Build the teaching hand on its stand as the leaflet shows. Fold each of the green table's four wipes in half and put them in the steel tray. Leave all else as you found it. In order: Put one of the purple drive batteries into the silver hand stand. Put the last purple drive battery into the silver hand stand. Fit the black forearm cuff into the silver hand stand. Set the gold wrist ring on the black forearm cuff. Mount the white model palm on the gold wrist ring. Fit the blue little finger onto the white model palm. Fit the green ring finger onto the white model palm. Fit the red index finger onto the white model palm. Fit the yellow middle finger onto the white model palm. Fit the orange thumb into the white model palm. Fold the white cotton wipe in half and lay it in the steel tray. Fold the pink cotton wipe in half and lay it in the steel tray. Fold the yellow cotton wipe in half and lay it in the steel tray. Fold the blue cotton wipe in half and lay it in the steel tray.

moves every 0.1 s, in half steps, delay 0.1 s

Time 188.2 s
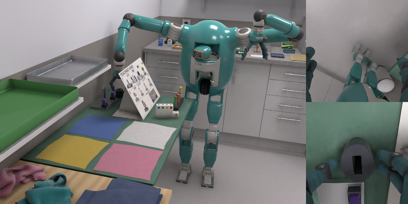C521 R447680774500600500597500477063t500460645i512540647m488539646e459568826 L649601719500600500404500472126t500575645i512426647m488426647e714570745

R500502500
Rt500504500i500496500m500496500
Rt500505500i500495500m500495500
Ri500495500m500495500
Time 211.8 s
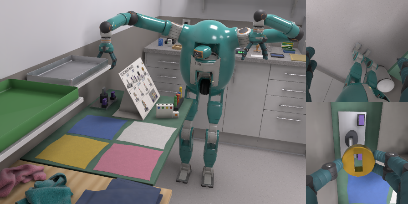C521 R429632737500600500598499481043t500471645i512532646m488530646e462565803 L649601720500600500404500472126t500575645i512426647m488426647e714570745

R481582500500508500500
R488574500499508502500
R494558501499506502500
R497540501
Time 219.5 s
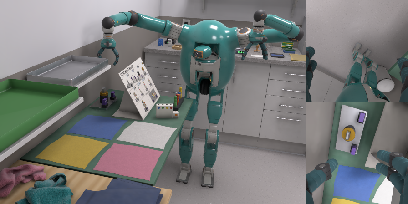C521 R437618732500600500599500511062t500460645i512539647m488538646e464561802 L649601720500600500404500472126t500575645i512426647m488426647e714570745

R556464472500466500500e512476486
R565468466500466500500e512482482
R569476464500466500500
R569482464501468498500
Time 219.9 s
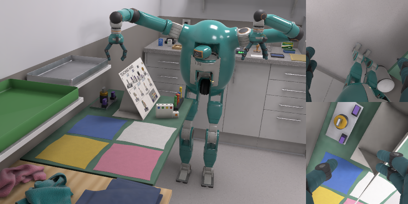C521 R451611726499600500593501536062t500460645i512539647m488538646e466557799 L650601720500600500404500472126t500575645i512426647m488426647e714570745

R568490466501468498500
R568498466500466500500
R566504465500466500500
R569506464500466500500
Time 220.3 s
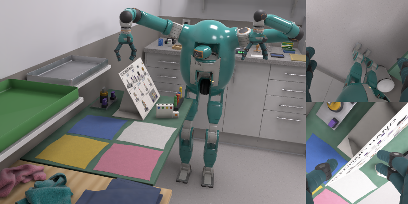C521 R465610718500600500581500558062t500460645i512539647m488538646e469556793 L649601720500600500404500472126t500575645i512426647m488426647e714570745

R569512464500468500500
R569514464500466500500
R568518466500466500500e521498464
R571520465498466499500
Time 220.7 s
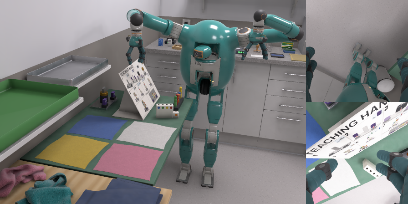C521 R481613711499600500564500577062t500460645i512539647m488538646e473556785 L649601720500600500404500472126t500575645i512426647m488426647e714570745

R571522465499466497500
R567526467501468498500
R569536468500466500500
R569546468500466500500
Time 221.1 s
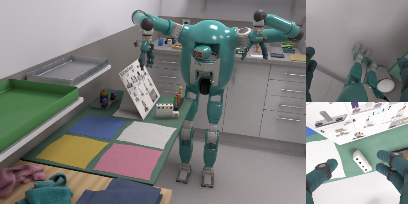C521 R496619703500600500542500591062t500460645i512539647m488538646e478558776 L649601720500600500404500472126t500575645i512426647m488426647e714570745

R569556468500466500500
R566564469500468500500
R561570473500468500500
R554574476500466500500
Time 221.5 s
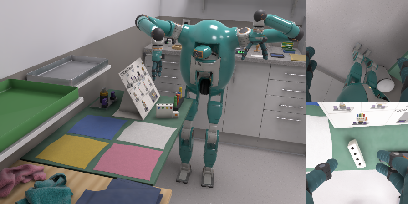C521 R510633697500600501519499598062t500460645i512539647m488538646e485565766 L649601720500600500404500472126t500575645i512426647m488426647e714570745

R546576480498470499500
R539578485498476499500e522534474
R529574488500482500500
R523568491500484500500
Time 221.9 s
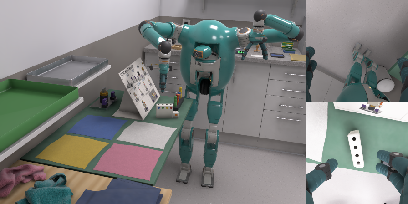C521 R519649693500600501499499600062t500460645i512539647m488538646e490573760 L649601720500600500404500472126t500575645i512426647m488426647e714570745

R515556495499488502500
R509538497497492501500
R506518499
R500506500
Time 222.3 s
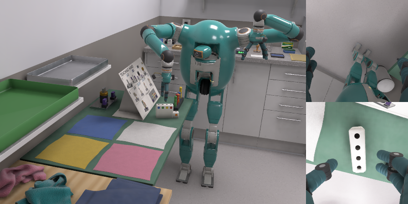C521 R521658693500600500493500600062t500460645i512539647m488538646e492578758 L649601720500600500404500472126t500575645i512426647m488426647e714570745

hold
hold
R500504500t500504500i500496500m500496500
R500510500t500505500i500495500m500495500
R502516501t500505500i500495500
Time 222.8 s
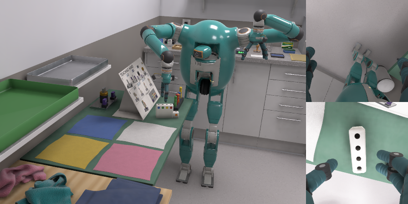C521 R521659693500600499493501600058t500462645i512538647m488537646e492579758 L649601720500600500404500472126t500575645i512426647m488426647e714570745

R502522501t500505500i500495500m500495500
R502526501t500503500i500497500m500498500
R502530501t500512498i500490499m500490499
R500530500502500501500t500504500i500497500m500497500
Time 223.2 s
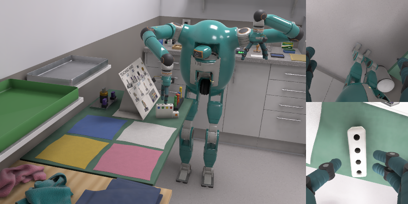C521 R522664693500600500493500600048t500467645i512532647m488532646e492582758 L649601720500600500404500472126t500575645i512426647m488426647e714570745

R500532500t500512497i500490498m500490498
R500530500500498500500t500495501i500503500m500503500
R502530501m500504501
R502528501
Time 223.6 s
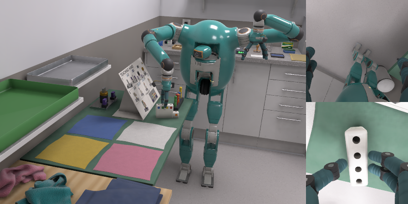C521 R522671693500600500492500600037t500473644i512527646m488527646e494586757 L649601720500600500404500472126t500575645i512426647m488426647e714570745

R502524501
R500518500
R500512500
hold
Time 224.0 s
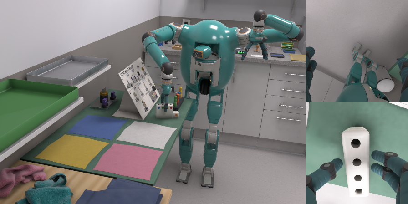C521 R522675693500600500492500600045t500468645i512531646m488530647e494588756 L649601720500600500404500472126t500575645i512426647m488426647e714570745

R500502500
Rt500504500i500497500m500496500
Ri500496500m500495500
Rt500505500i500496500m500495500
Rt500504500i500496500m500495500
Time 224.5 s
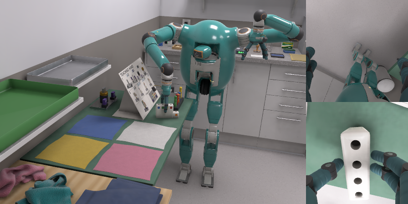C521 R522676693500600500492500600039t500471645i512528646m488527647e494588756 L649601720500600500404500472126t500575645i512426647m488426647e714570745

Rt500504500i500496500m500495500
Rt500504500i500496500m500495500
Rt500504501i500496501m500499500
Rt500504500i500496500
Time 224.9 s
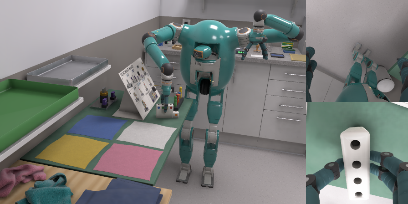C521 R522676693500600500492500600030t500476646i512524646m488523647e494588756 L649601720500600500404500472126t500575645i512426647m488426647e714570745

Rt500501500i500499500m500498500
Rt500511496i500492497m500489497
Rt500522491i500484494m500481493
Rt500529486i500478491m500475490
hold
Rt500528486i500478492
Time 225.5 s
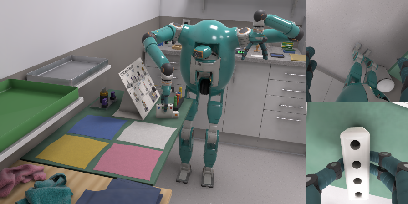C521 R522676693500600500492500600026t500479645i512522646m488522646e494588756 L649601719500600500404500472126t500575645i512426647m488426647e714570745

hold
hold
R502486501
R500470500
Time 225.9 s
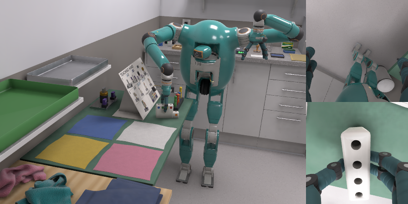C521 R522676693500600500492500600026t500479645i512522646m488522646e494588756 L649601719500600500404500472126t500575645i512426647m488426647e714570745

R500450500
R499434502
R497420501501496498500
R496414502501494498500
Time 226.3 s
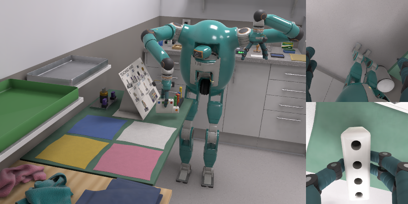C521 R522664693500600500492500600026t500479645i512522646m488522646e492580758 L649601720500600500404500472126t500575645i512426647m488426647e714570745

R491410506500490500500
R485408512500486500500
R483408515500486500500e483448522
R478414519502486501500e484450525
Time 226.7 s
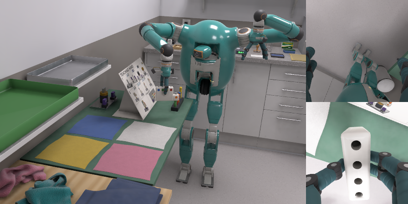C521 R519644695500600500483500599026t500479645i512522646m488522646e488570762 L649601719500600500404500472126t500575645i512426647m488426647e714570745

R474416521502486501500
R471420522501484498500
R466424523501478498500
R461428527500472500500
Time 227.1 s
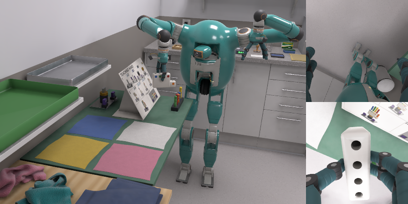C521 R513627699500600500472500596026t500479645i512522646m488522646e483562769 L649601719500600500404500472126t500575645i512426647m488426647e714570745

R453430529500470500500
R446434531502468501500
R439438534502468501500
R435444534500468500500
